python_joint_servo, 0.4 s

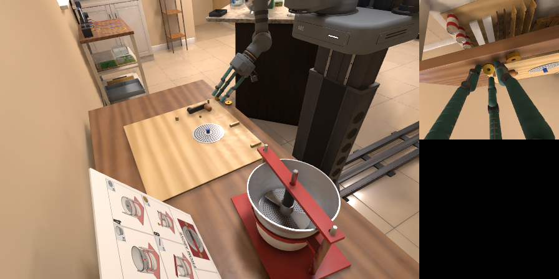R joints -8 112 83 111 -73 -53 -36, 367 -248 25, 72 -4 -69, -30 88 -37, 39. Torso joints 864. Camera 785 587 533, -30 -71 -63, -89 44 -7
arm.servo_j([-0.144, 1.947, 1.444, 1.943, -1.269, -0.925, -0.626])
arm.gripper.move(0.039)
torso.move(0.864)

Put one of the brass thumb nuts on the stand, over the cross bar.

arm.servo_j([-0.148, 1.938, 1.454, 1.931, -1.255, -0.927, -0.625])
arm.gripper.move(0.029)
